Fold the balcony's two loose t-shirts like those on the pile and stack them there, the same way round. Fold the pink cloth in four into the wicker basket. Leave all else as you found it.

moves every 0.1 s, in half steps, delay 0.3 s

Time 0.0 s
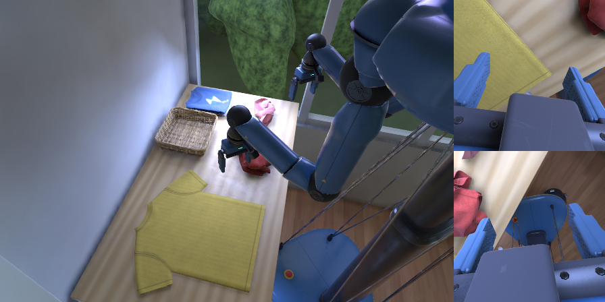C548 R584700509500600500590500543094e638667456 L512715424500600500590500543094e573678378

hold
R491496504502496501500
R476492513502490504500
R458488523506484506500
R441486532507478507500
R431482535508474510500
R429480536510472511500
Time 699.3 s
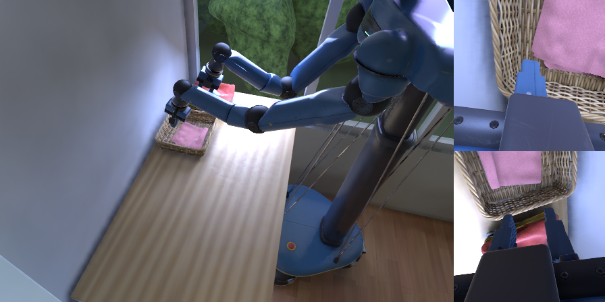C548 R478709514465593504409465523038e568693511 L446734495473595517588531463000e531676443

hold
hold
hold
hold
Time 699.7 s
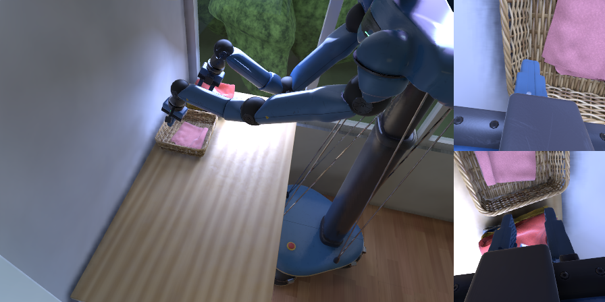C548 R478706515463593506410462522041e568693511 L443735497471594516586533461000e528670446

R500504500 L500504500
R500516500e497516501 L500516500e500516500
R500532500e497534501 L500532500e500536500
R500544500e500544500 L500546500e500544500
R500550500e503544499 L500550500e499540502
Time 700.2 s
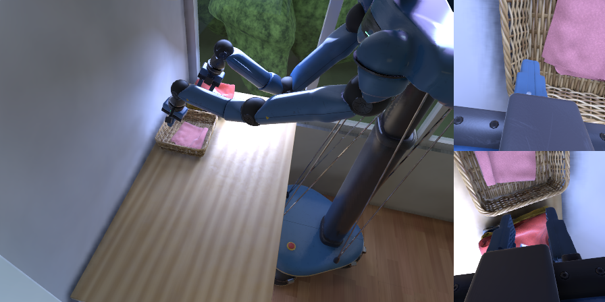C548 R478707515462593506410462522041e568695511 L443736497471594517586533461000e527671446

R500550500e504542500 L500546500e500538500
R501540498e500540500 L500540500e500538500
R503534499e497538501 L500534500e500542500
R500524500e493536500 L500524500e503544499
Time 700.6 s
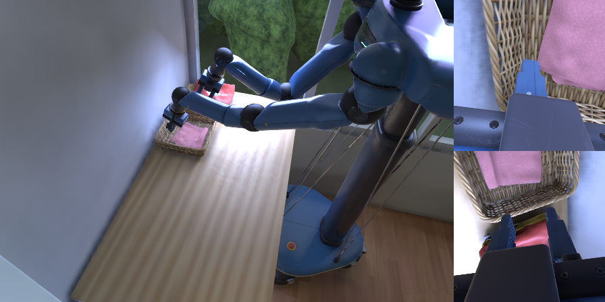C548 R478716515463593506410462522041e569702511 L443745497471594516586533461000e527678446

R500510500 L500510500
hold
hold
hold
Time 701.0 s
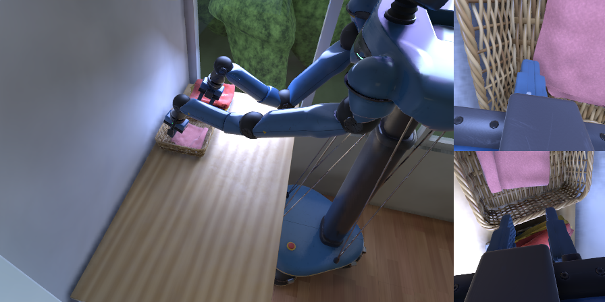C548 R478724515463593506410462522041e568712511 L443753497471594516586533461000e528688446

hold
L501502498
L501506498
L500508500
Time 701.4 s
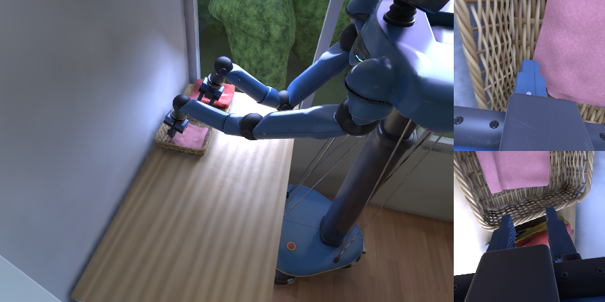C548 R478724515463593506410462522041e568711511 L443753497471594517586533461000e527687446

L498508499
L498508499
L500506500
R500500500 L500504500
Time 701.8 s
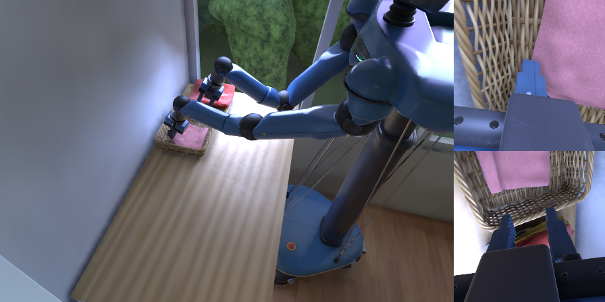C548 R478724515463593506410462522041e568711511 L443754497471594516586533461000e527687446

L501506498
L500500500
hold
hold
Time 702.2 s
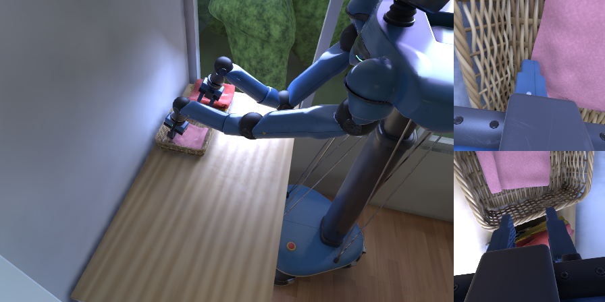C548 R478724515463593506410462522041e568711511 L442755497471594517586533461000e527687446

hold
hold
hold
hold
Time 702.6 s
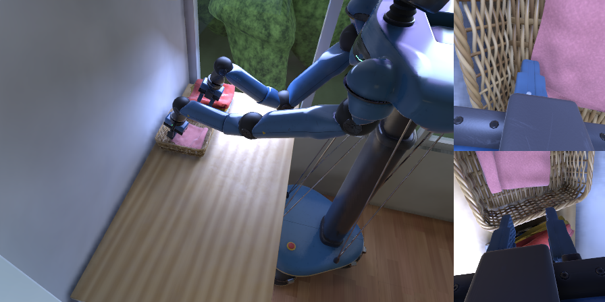C548 R478724515463593506410462522041e568711511 L442755497471594516586533461000e527686447

hold
L503500499
hold
L500500500
hold
L501500498500498500500
L502500497
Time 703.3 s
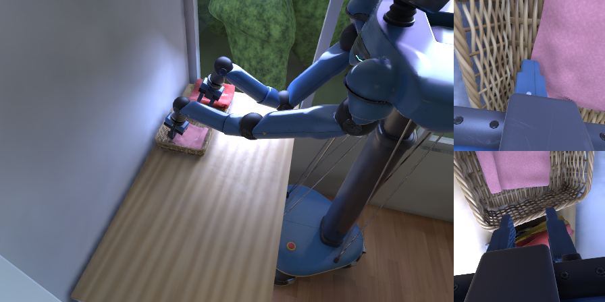C548 R478724515463593506410462522041e568711511 L443755497471594516586533461000e527687446

L505500496500496500500
L507500493500494500500
L507500493500494500500
L505500491500492500500
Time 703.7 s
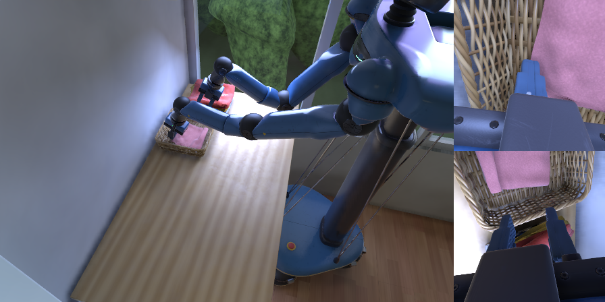C548 R478724515463593506410462522041e568711511 L443755496471594516587533463000e528688446

L505500491500492500500
L507500493500494500500
L507500493500494500500
L507500493500494500500
